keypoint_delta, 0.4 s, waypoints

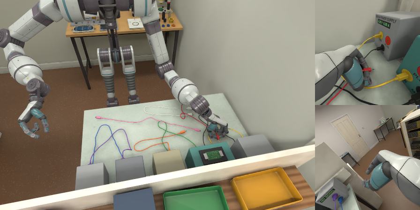R -534 782 471, 66 44 -62, -68 -1 -73, 12, tips 22 35 153, 23 80 155, 8 55 93. L 398 944 558, 8 89 -45, -98 0 -19, 0, tips 24 -42 132, 27 -69 135, 9 -54 84. Base. Camera 943, 3 76 65, 100 -4 0

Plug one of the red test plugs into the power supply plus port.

R500500500504499503498499496t500499501i500501500m500500500 L497459501519498497519494496t501489496i502511494m500500495
